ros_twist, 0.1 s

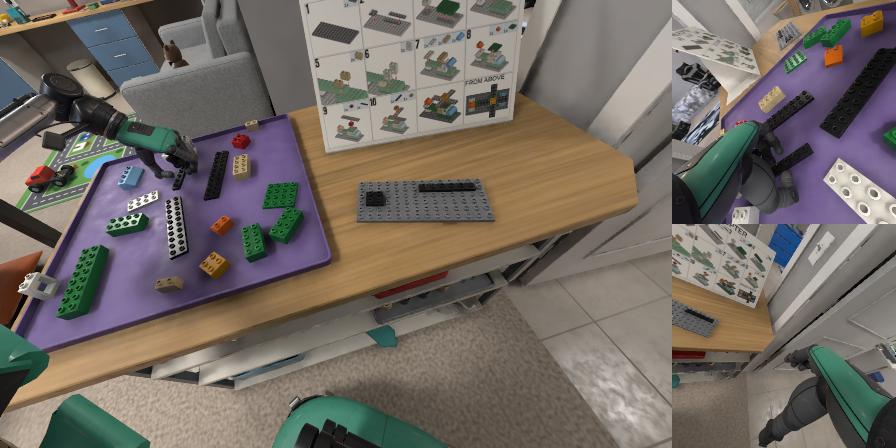R 390 -302 278, 0 0 -100, 100 -1 0, 96, tips 15 -12 123, 21 106 124, 4 106 125, -13 107 122, -28 104 102. L 504 569 3, -1 1 -100, -46 89 1, 15, tips 17 -26 106, 17 -68 108, 7 -44 74, -10 -40 66, -21 -39 60. Base. Camera 233 33 348, 53 30 -79, 34 -93 -13

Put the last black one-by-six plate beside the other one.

right_twist: {linear: {x: 0.000, y: 0.000, z: 0.000}, angular: {x: 0.00, y: 0.00, z: 0.00}}
right_gripper: {position: 0.096}
right_thumb: {thumb_x: 0.000, thumb_y: 0.000, thumb_z: 0.000}
right_index: {index_x: 0.000, index_y: 0.000, index_z: 0.000}
right_middle: {middle_x: 0.000, middle_y: 0.000, middle_z: 0.000}
right_ring: {ring_x: 0.000, ring_y: 0.000, ring_z: 0.000}
right_little: {little_x: 0.000, little_y: 0.000, little_z: 0.000}
left_twist: {linear: {x: 0.001, y: 0.000, z: -0.015}, angular: {x: 0.00, y: 0.00, z: 0.00}}
left_gripper: {position: 0.015}
left_thumb: {thumb_x: 0.000, thumb_y: 0.000, thumb_z: 0.000}
left_index: {index_x: 0.000, index_y: 0.000, index_z: 0.000}
left_middle: {middle_x: 0.000, middle_y: 0.000, middle_z: 0.000}
left_ring: {ring_x: 0.000, ring_y: 0.000, ring_z: 0.000}
left_little: {little_x: 0.000, little_y: 0.000, little_z: 0.000}
cmd_vel: {linear: {x: 0.000, y: 0.000}, angular: {z: 0.00}}
